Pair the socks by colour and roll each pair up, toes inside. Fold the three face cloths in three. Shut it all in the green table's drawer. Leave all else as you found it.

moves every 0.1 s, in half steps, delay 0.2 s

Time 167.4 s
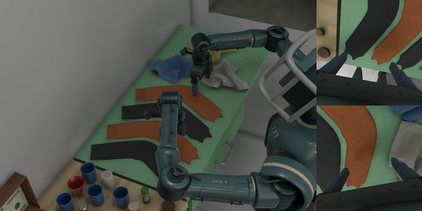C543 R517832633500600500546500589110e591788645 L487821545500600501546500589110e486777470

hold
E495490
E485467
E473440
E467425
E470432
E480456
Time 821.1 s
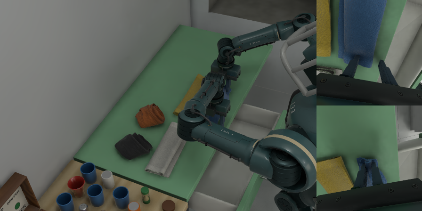C543 R541843637500600500588500453013e614769634 L525843590500600500588500453050e502771521

L496484504
L494480506
L496476507
L497476506
L497480506
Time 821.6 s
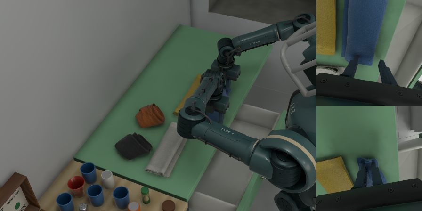C543 R541843637500600500588500453013e614769634 L524839590500600499588500453050e502769521

L496486504
hold
hold
hold
L500500500500496500504
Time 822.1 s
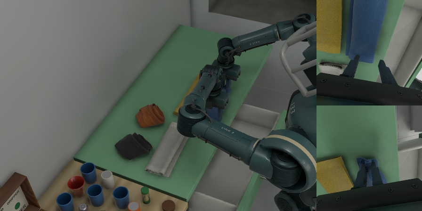C543 R541843637500600500588500453013e614769634 L524835591500600500588500453050e503767521

L499500501500492500500
L500498503500488500500
L499498504500484500500
L497498506500478500500
L497500506500472500500
L497500506500466500500
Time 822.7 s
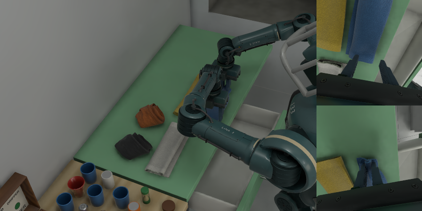C543 R541843637500600500588500453013e614769634 L523835592500600500592500461054e503767522

L496498507500464500500e504490504
L496498507500464500500e504490504
L496498507501462501500
L496500507500462500500
L496500507500462500500
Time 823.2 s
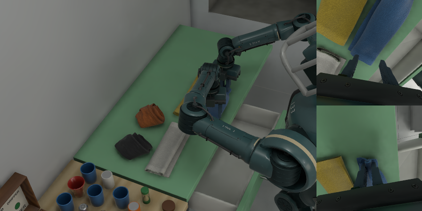C543 R541843637500600500588500453013e614768634 L522834594500600500600500491054e504766523

L497502506500464500500
L497502506500464500500
L497500506500464500500
L497502506500462500500
L497504506500462500500
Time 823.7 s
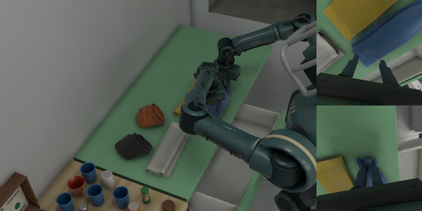C543 R541843637500600500588500453013e614769634 L521835595500600500596500527054e505766524

L497504506500462500500e504496504
L497504506499464501500
L497506506499464501500
L499508504500464500500
L499508504501464501500
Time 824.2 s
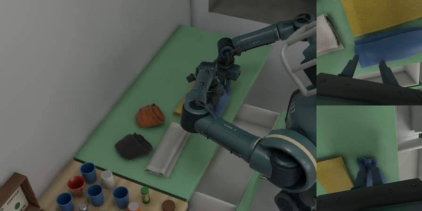C543 R541843637500600500588500453013e614768634 L520835597500600500580500559054e506766525

L499508504500466500500
L499508504500468500500
L499506504500474500500
L499506501500480500500e500496503
L499504501500488500500
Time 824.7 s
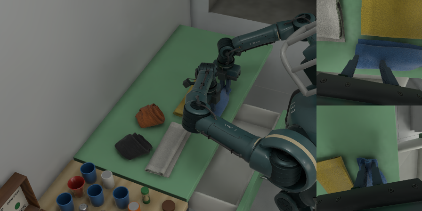C543 R541843637500600500588500453013e614769634 L520838598500600500556500583054e507768526

L499502501500494500500
L500502500500496500500
hold
hold
hold
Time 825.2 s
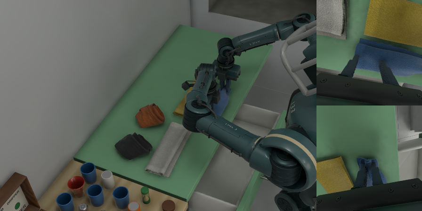C543 R541843637500600500588500453013e614768634 L520839598500600500547500588054e507768527

L500506500
L500512500
L500516500
L501518501
L501516501
L500512500
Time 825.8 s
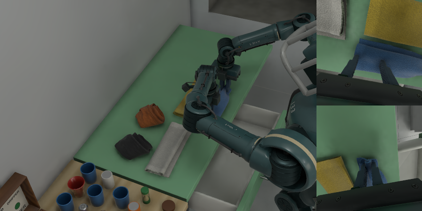C543 R541843637500600500588500453013e614768634 L520841598500600500547500589054e507769527

L500508500
hold
hold
R500502500497500500506 L501504501500500500497
R500502500496500501500 L501504504
R499502501493500504506 L504504507500500500497
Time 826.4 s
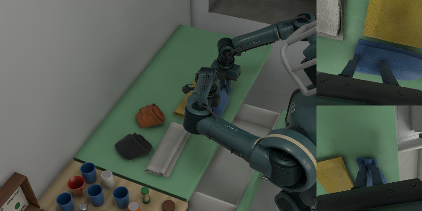C543 R541843637500600500588500453013e614768634 L520843598500600500547500588054e508770527

R499500501491500505500 L505504509500500500497
R500500500489500505500 L505506511
R500500500489500505500 L505506511500500500497
R500500500489500505500 L507504510
R500500500491500505500 L507504510500500500497
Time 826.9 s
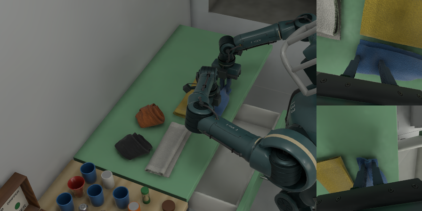C543 R541842637496600493588500453014e616770635 L521843600500600500547500588048e509771529

R500500500493500504500 L505504509
R500500500494500503500 L504504504499500499497
L503506503
L501506501500500500497
hold
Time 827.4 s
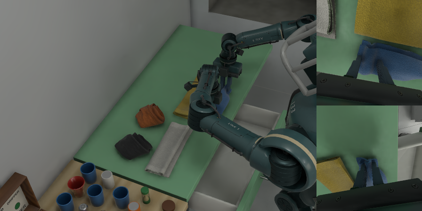C543 R541842637492599485588500453014e618771636 L522843602500600500547500589040e511771530

L500504500500500500497
hold
L501506499500500500497
hold
L499504499499500499497
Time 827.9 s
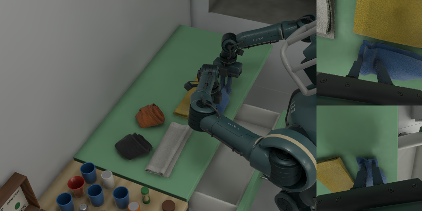C543 R541842637492599485588500453014e618771636 L522843603500600500547500588035e511771531

hold
L501506499500500500497
hold
L500506500500500500497
hold
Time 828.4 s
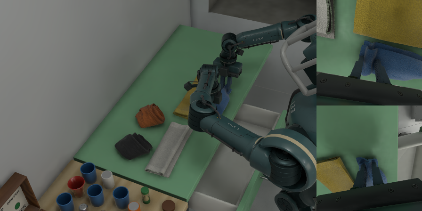C543 R541842637492599485588500453014e618771636 L522843603500600500547499588029e511772530

L500506500499500501497
hold
L500504497500500500497
hold
L500506500499500499497
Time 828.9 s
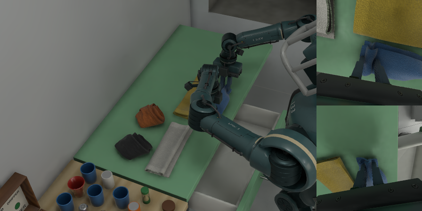C543 R541842637492599485588500453014e618771636 L522843603500600500547500588026e511771531

hold
L500506500500500500497
L500506500500500500497
R499502501500500500504 L499506499500500500494
hold
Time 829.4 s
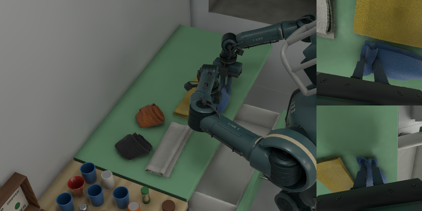C543 R541842637492599485588500453014e618771636 L522843603500600500547499588023e511772530

L501506499499500501494
hold
L500506500
hold
L501506499499500499494
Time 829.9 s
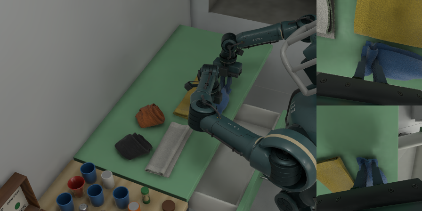C543 R541842637492599485588500453014e618771636 L522843603500600500547500588018e511771531

hold
hold
L500506500500500500500
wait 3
R499500501 L501502499
R499496501 L501498499
R500488500 L500492500500500500504
R500482500 L500484500
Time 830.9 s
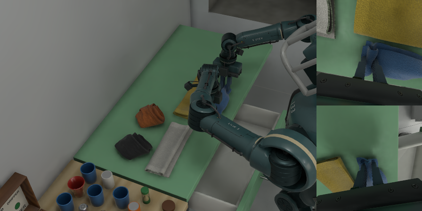C543 R541842638492599485588500453014e618771635 L522843603500600500547500588017e511771531

R500478500 L500478500
R501474499 L501474499500500500504
R504472496e506492503 L503472497e497476497
R510474490e514490506 L506470492
R520478481e523488503 L516474482
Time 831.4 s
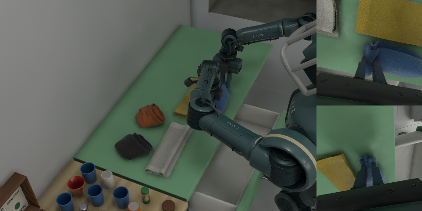C543 R541836637492599485588500453014e619769636 L523837603500600500547500588016e510769530

R526480472e531486506 L525478474
R529486469 L529484469
R530492471 L529490469499500499500
R529500469497500500500 L530498468
R529500469 L529498469
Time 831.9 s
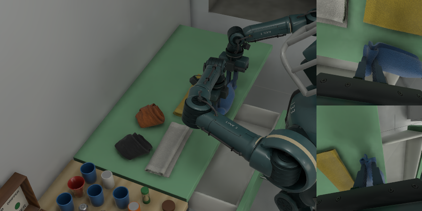C543 R547831631492599486588501453014e625766637 L528831596500600500547500588016e507763526

R530500468 L530500468
R532500467 L532500467e492488489
R532502467 L533502465e495486491
R530502468 L532502467
R529502469 L530502468
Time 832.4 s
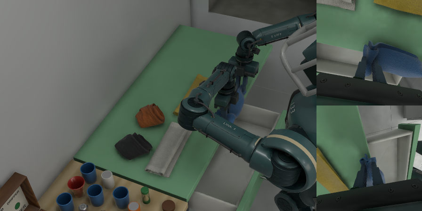C543 R556831622492598485588500453014e634766638 L537831588500600500547500588016e504761522

R527502471 L529502469
R525504474 L526502472
R522504476 L523504475
R520506481 L520508481
R519512482 L519512482
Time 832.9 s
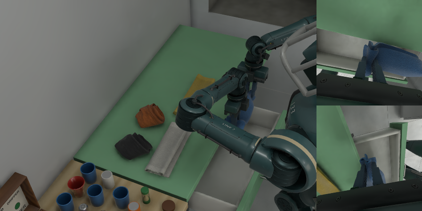C543 R563832614492598485588500453014e640766638 L544832579500600500547500588016e502759520

R516524485e508504500 L517522483
R514532489e508504500 L514530486
R513534490 L513534490
R509532492 L510534493
R506528494 L506528494
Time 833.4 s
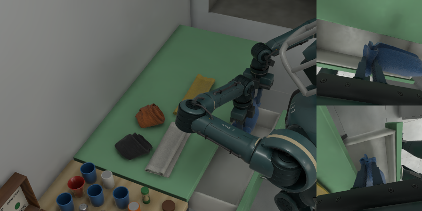C543 R568838610492598484588500453014e643767638 L549837575500600500547500588016e502761520

R504522496 L504522496
R503514497 L503516497
R501510499 L501510499
hold
hold
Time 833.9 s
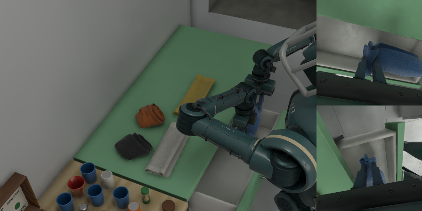C543 R569844608492598484588500453014e643770638 L551844573500600500547500588016e503765521

hold
hold
hold
R500498500
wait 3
R500506500 L500506500
R500512500 L500512500e501498501
R499524501e492504500 L499524501
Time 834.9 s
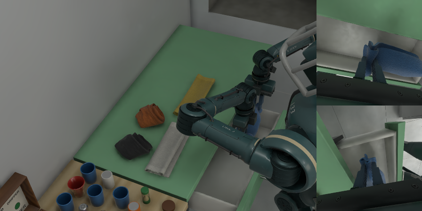C543 R569844608492598484588500453014e643770638 L551844573500600500547500588016e503765521

R497532503e489506500 L499532501
R496538501 L497540500
R499546499 L497544500
R499544501 L497544503
R499544501501498501500 L499544501
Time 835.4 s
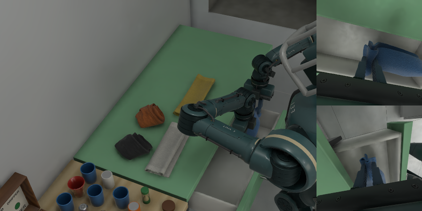C543 R569851609492598484588500453014e641772638 L550851574500600500547500588016e503768523

R499544501 L500544500
R500544500 L500544500
R500544500 L499544501
R500544500 L500542500
R503540500500500500500 L503540497
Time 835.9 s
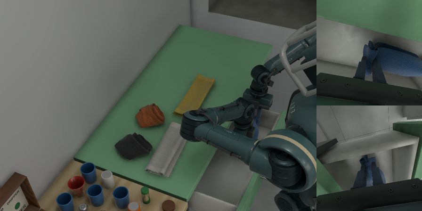C543 R568863609492598485588500453014e638778638 L550864574500600500547500588016e505776524

R506534497 L504536496
R506526497 L504526499
R504516499 L504514499
L503506497
L501502499
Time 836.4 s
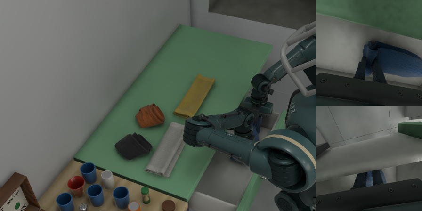C543 R569873609492598485588500453014e636783637 L550874574500600500547500588016e507783524

hold
R500500500
hold
R501506499 L501506499
R503512497 L503512500
R506516497 L504516499
R506518497 L504516499
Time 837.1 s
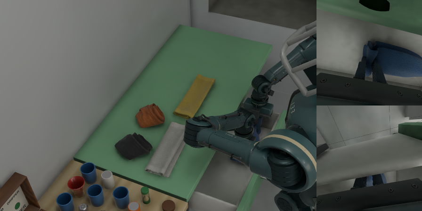C543 R569875608492598485588500453014e636783637 L551875573500600500547500588016e507784524

L501510499
hold
Le501494504
hold
hold
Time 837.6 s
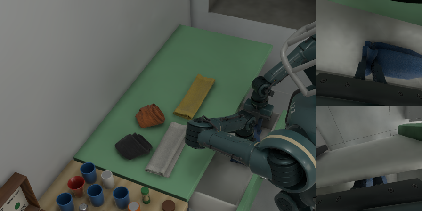C543 R570875609493599487588500453014e635784637 L551877573500600500547500588016e508786525

R503514494496500501500 L500504500
R503512494 L500500500
R503508494499500501500 L500494500
R501504496501500499500 L499490499
R501500496503502497500e490492501 L499488499
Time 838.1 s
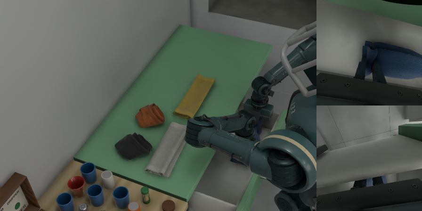C543 R570875609493599487589500454014e636784637 L551877573500600500547500588016e508784525

R501494496506502497500 L497490497
R499492499507500496500 L496494496
R497494497507500496500 L495498491
R496496493506500497500 L495500489
R493498490 L495502489
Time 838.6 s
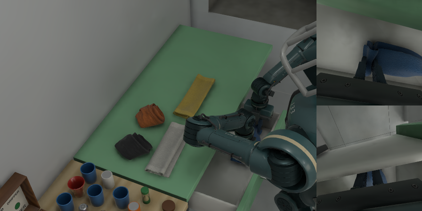C543 R570875608495599491588500453014e633782637 L551874572500600500547500588016e507783524

R493502490 L496504493
R495504489 L500506497
R497508491 L501510499
R500514497 L501514499
R501514501 L500512500
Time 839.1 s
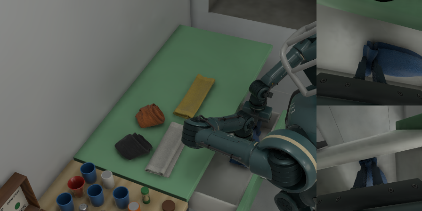C543 R569874606496600494588500453014e630783636 L550875570500600500547500588016e506783523

R500510500 L500508500500500500504
L500506500
hold
hold
hold
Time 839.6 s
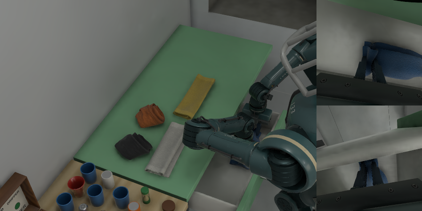C543 R569877605496600494588500453014e630784636 L550877570500600500547500588015e506784523

hold
R501504499501500499513 L497504494500500500514
L495504489
R500504500
R500504500
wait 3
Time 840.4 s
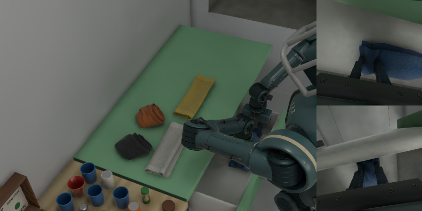C543 R569877605497600494588500453027e629784636 L549877569500600500547500588029e505784522

hold
R500502500500500500513 L497504494500500500513
L495504489
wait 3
L499502499
hold
